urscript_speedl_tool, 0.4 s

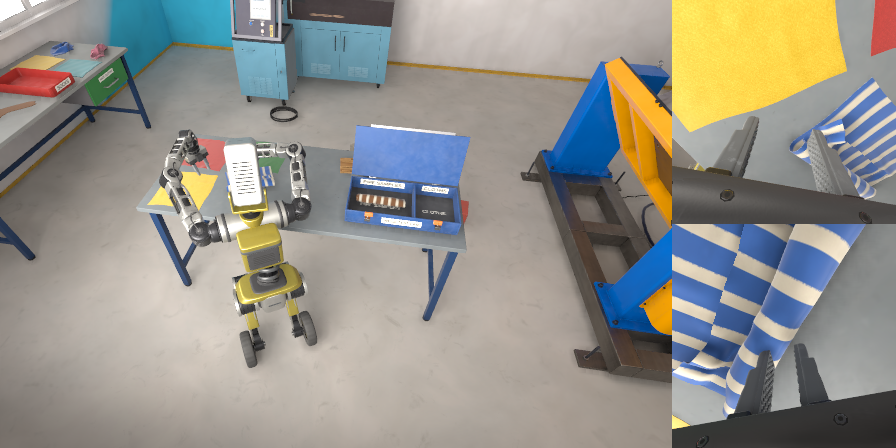R -451 1339 1541, -1 100 0, 83 1 -56, 22. L -673 1263 1552, 17 98 -3, 68 -10 73, 50. Base. Camera 1386, 2 73 68, 100 -2 0

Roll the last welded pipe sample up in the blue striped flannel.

speedl(in_tool([0.016, -0.018, 0.000, 0.00, 0.00, 0.00]), a=5) # right
rq_move(205) # right
speedl(in_tool([0.000, 0.000, 0.000, 0.00, 0.00, 0.00]), a=5) # left
rq_move(139) # left
set_base([0.000, 0.000, 0.000])
